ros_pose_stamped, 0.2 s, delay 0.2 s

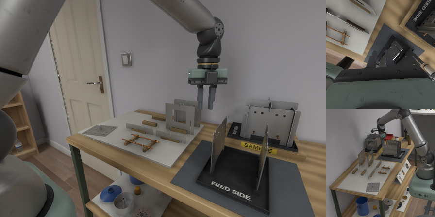R 509 -225 169, -1 0 -100, 57 -82 0, 23. Base. Camera 36 -361 304, 81 52 -29, 54 -84 -2
pose: {position: {x: 0.5090, y: -0.2254, z: 0.1694}, orientation: {x: 0.954, y: 0.300, z: -0.003, w: 0.001}}
gripper: {position: 0.0229}
base: {forward: 0.0000, left: 0.0000, turn_left: 0.000}

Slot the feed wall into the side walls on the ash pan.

pose: {position: {x: 0.5498, y: -0.1592, z: 0.1736}, orientation: {x: 0.897, y: 0.442, z: -0.003, w: -0.001}}
gripper: {position: 0.0259}
